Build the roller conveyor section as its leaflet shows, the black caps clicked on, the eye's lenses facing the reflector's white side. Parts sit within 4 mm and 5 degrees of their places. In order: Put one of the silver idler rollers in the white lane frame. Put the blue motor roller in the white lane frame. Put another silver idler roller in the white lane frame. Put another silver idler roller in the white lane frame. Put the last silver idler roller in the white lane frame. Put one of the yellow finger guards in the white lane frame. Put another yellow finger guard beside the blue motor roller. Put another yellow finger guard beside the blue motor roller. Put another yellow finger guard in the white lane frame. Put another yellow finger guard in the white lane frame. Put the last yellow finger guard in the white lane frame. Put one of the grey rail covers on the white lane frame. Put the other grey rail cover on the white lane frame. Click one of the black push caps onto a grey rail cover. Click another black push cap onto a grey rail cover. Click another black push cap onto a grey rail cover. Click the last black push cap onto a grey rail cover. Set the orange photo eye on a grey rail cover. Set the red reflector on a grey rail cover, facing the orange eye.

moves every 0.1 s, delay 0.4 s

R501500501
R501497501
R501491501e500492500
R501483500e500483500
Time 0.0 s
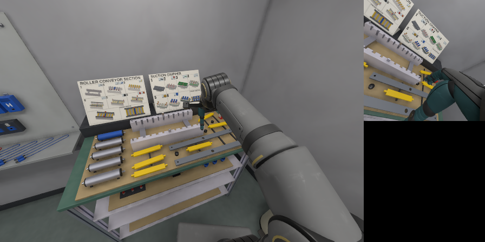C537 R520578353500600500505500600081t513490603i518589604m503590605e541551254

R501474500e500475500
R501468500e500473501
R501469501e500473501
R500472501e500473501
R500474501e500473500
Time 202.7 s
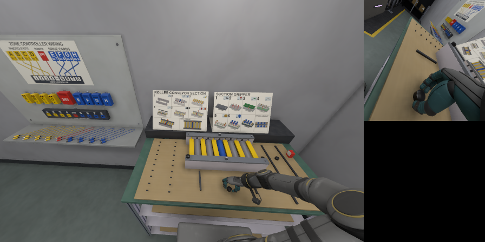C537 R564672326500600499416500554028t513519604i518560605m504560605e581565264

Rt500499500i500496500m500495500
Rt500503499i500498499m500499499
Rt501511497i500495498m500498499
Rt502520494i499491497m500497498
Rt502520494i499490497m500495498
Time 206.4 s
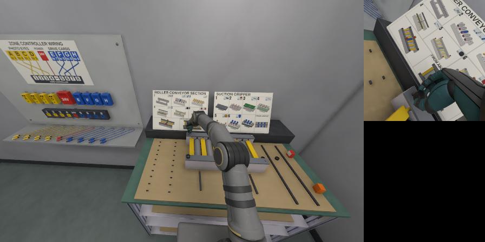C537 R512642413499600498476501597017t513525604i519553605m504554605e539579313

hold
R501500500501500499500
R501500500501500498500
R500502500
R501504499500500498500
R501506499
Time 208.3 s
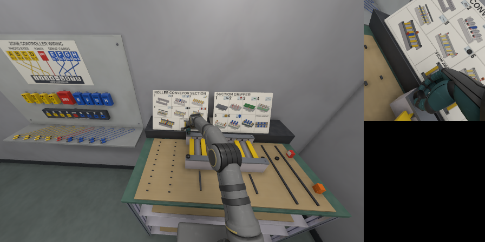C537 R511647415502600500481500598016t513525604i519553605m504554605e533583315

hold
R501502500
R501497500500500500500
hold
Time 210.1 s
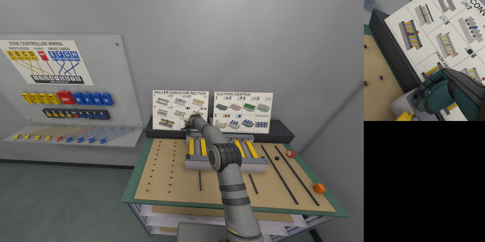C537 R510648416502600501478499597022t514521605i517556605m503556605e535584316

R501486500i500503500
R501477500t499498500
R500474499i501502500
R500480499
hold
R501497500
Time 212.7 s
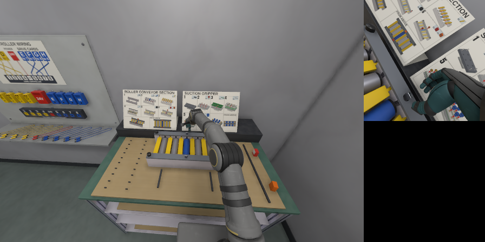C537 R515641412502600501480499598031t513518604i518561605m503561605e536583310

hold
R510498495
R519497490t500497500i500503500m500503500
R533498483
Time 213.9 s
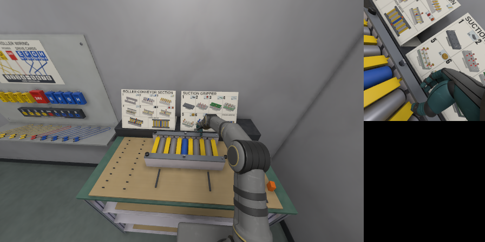C536 R533636404501600501479499598036t513515604i518564605m503564605e546565305

R558521470
R551522473
R544522477
R532521483
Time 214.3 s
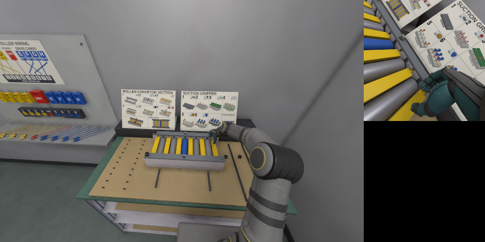C536 R554642393501600501480499598036t513515604i518564605m503564605e558561298

R522520488
R511513494
hold
hold
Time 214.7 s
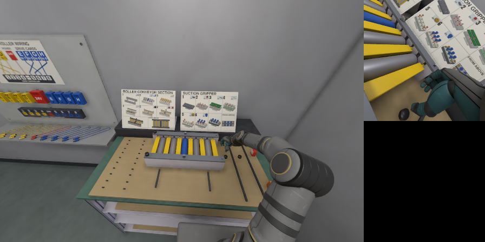C536 R573655382500600500480500598036t513515604i518564605m503564605e572568290

R500500500
hold
R500501500
R500508500
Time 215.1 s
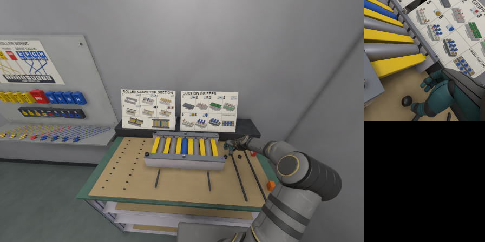C536 R575659380500600500480500598036t513515604i518564605m503564605e574569290

R500517501
R500525501
R500528501t500503500i500498500m500497500
R500525500t500504500m500499500
R500520500t501510498i499494499m500497499
R500512500t500501500i499500500m500499500
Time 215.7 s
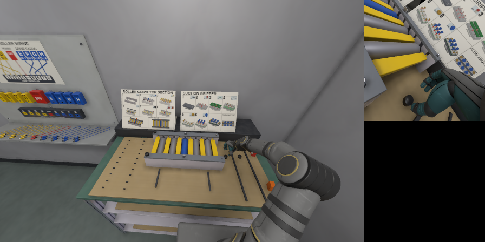C536 R575656381500600500480500598036t513515604i518564605m503564605e575565292

Rt500507499i500496500m500497500
Rt499496501i500501501m500500501
Rt500500501i500499500m500498500
Rt500502501i500496500m500495500
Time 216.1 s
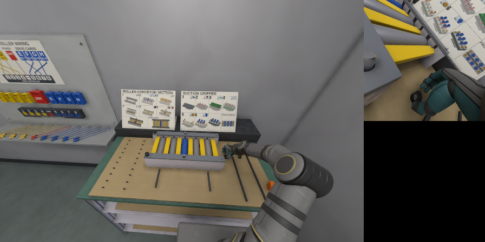C536 R575670380500600500480500598030t513519604i518562605m503562605e578575294

Rt500504500i500495500
Rt500505500m500495500
Rt500505500i500495500m500495500
Rt500501500i500499500m500499500
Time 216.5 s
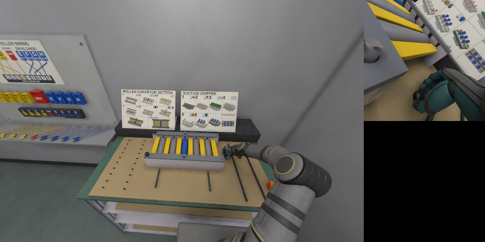C536 R575666382500600500480500598027t513520605i517560605m503560605e578570295

Rt501508498i500495499m500498499
Rt501515495i500491497m500496498
Rt502521492i499487495m500494497
Rt502519493
Rt502519493i499486495m501492497
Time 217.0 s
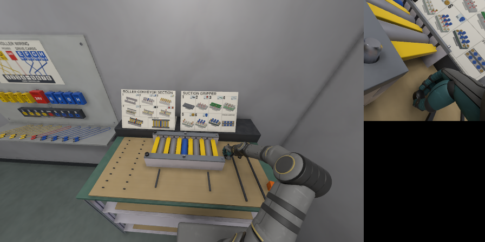C536 R575666382500600500480500598020t513523605i518556606m503555606e578570295

Ri500486496
Rm501493498
hold
R500498500
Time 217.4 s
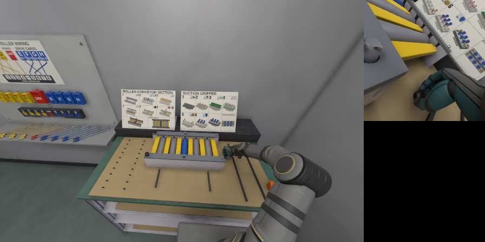C536 R575666382500600500480500598016t513526604i517555605m503554605e578570295

R500492500
R500485501
R498476505
R496469511
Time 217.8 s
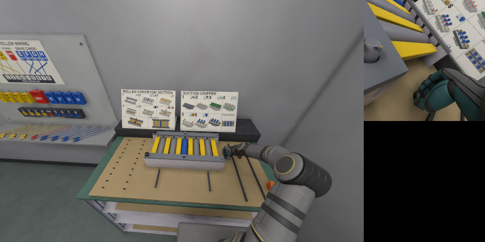C536 R575666382500600500480500598016t513526604i519555605m504554605e578570295

R492462520
R489459527
R486457535
R484458539
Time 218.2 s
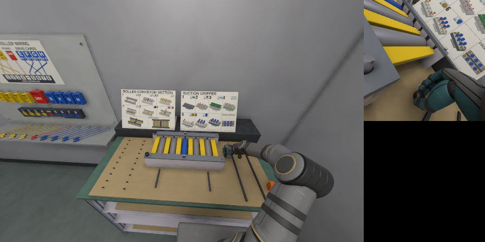C536 R575666381500600500480500598016t513526604i519555605m504554605e576572293

R482461542
R482467543
R483478540
R485488536
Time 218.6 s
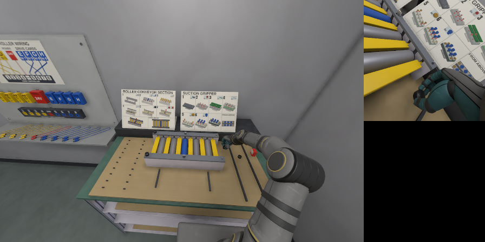C536 R572649390500600500480500598016t513526604i519555605m504554605e570565296

R489501526
R493510516
R497510507
R499506502
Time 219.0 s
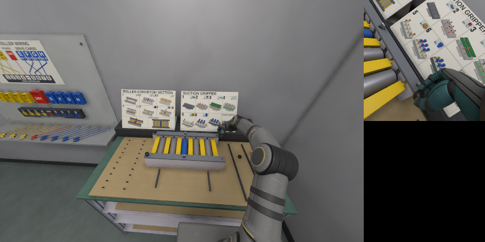C536 R566637405500600500480500598016t513526604i519555605m504554605e564570305

hold
hold
hold
hold
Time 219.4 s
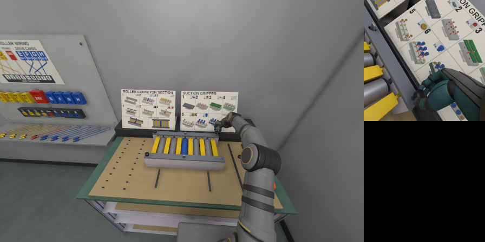C538 R565644413500600500480500598016t513526604i519555605m504554605e564582312

R501500500502500501500
R501501499503500501500
R501503499
R500505499
R500506500
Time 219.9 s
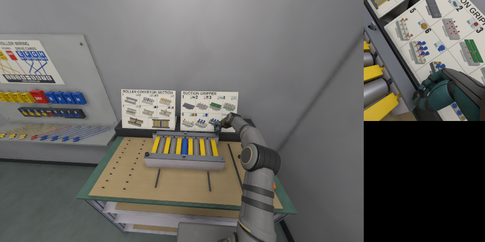C536 R563639412500600500480500598016t513526604i519555605m504554605e561576310

R500507500
R501506500
hold
hold
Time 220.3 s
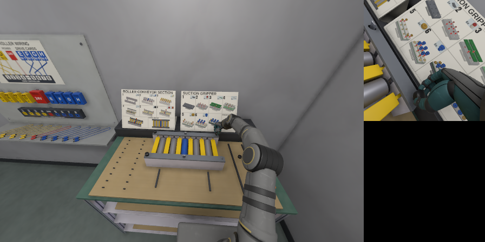C536 R563640412499600503480497598016t513526604i519555605m504554605e562575310

hold
R500500500
R500502500
R500504500t503519494m500492497
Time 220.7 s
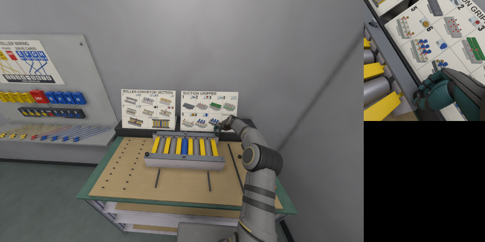C536 R563642412499600503480497598016t513526604i519555605m504554605e563576310

R500506500
R501508500
R500509500
R501509500
hold
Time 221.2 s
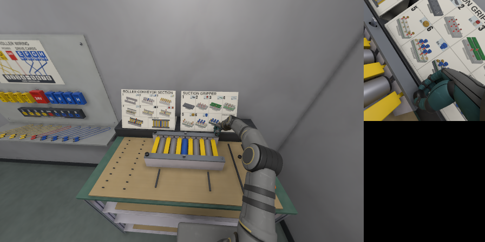C536 R563642412499600503480497598016t513526604i519555605m503554605e563576310

hold
R500502500500500500500
R500497500
R500496500
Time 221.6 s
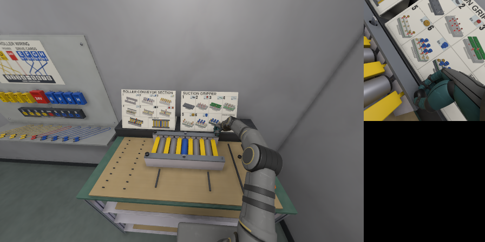C536 R563643412499600504480496598015t514526604i519554605m503553605e563577311

hold
hold
Rt501515495i498490497m501495498
Rt500505499i499497499m500498499
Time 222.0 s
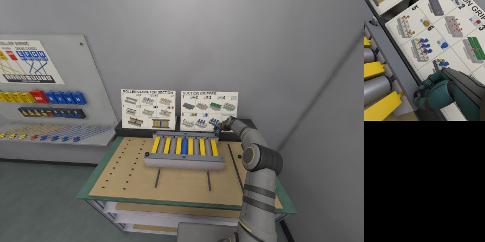C536 R563643412500600504480496598015t514526604i519554605m503553605e563576310

Rt500499500i500501500m500501500
Rt500499500i501501500m500501500
Rt500499500i501501500m500502500
Rt500499500i500502500m500502500
Rt500498500i500503500m500503500
hold
Ri500501500m500501500
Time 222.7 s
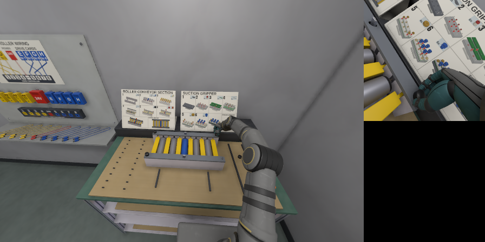C538 R564648413499600504480496598020t514523605i519556606m503555605e565582311

hold
R501498500t500498500i499500500m500501500
R501490499t499496500i499502500m500503500
R503481498
R512478490500498500500m501503500
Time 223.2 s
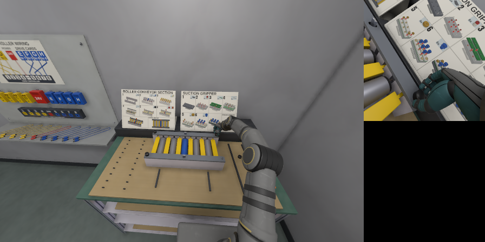C536 R563642412499600504480496598024t514521605i519559606m503558605e563576310

R523481481499495500500
R536493471499492500500t500497500i500503500m500503500
R544504465499491500500
R548515461499490500500m500502500
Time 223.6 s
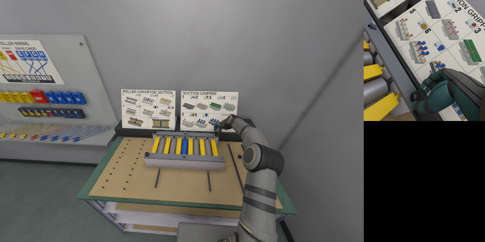C538 R565644413500600504480496598030t513518605i518560606m503560605e565581311

R548520461498490500500
R546525462498491500500
R544527464498491500500
R539526468499492500500
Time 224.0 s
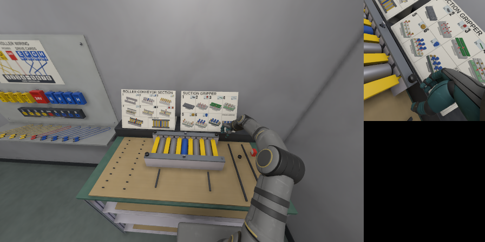C536 R575637402500600503472497596035t513516605i518563606m503563605e569571303

R532525473499493500500
R523522481499495500500
R516519486
R509512493
